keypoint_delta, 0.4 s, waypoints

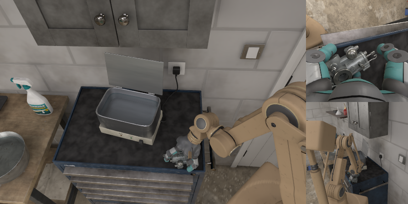R 70 916 419, -45 86 -25, -70 -16 70, 99, tips 0 -60 120, 52 30 120, -51 30 120. Camera 956, -4 78 62, 100 5 0

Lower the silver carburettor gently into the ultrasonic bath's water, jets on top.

R499505502486496514514503485t500511500i490495500m511494500
